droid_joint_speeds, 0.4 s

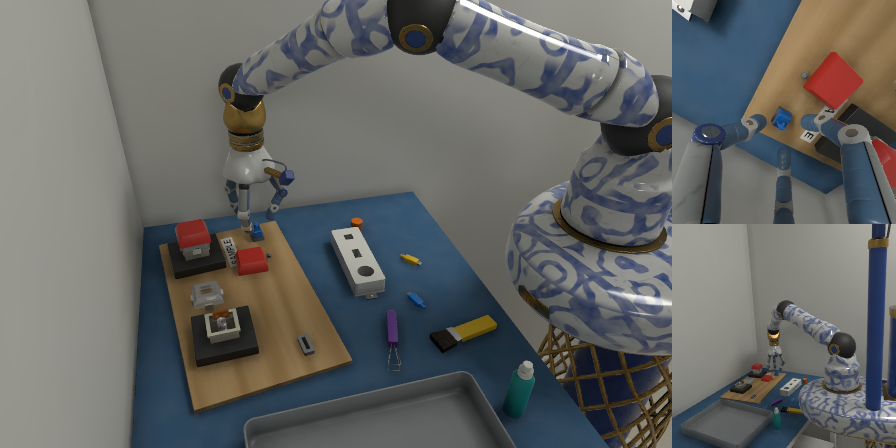R joints 27 63 -30 67 32 58 -56, 499 -396 59, 0 0 -100, 100 -5 0, 46, tips 0 -31 147, 26 15 147, -27 15 147. Torso joints 592. Base. Camera 727 391 601, -38 -73 -57, -89 45 1

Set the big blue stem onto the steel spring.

[0.00, 0.08, 0.02, 0.00, 0.01, -0.09, 0.04, 0.79, 0.000, 0.016, 0.000, -0.014, -0.008, 0.000, 0.015, -0.009, 0.000, 0.000, 0.000, 0.000, 0.000]
